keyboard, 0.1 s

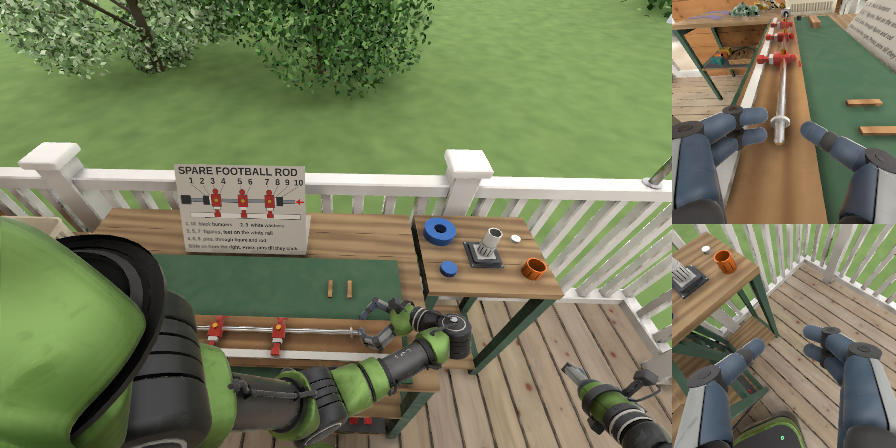R 513 652 175, 51 70 49, 69 0 -72, 42, tips 0 -30 145, 12 29 147, -12 29 146. L 61 762 345, -92 39 -1, 5 14 99, 32, tips 0 25 129, 12 -24 131, -12 -24 131. Base. Head 29 47. Camera 837, 0 73 68, 100 0 0

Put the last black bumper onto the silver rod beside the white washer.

L> a2 r7 w3 i1 l4
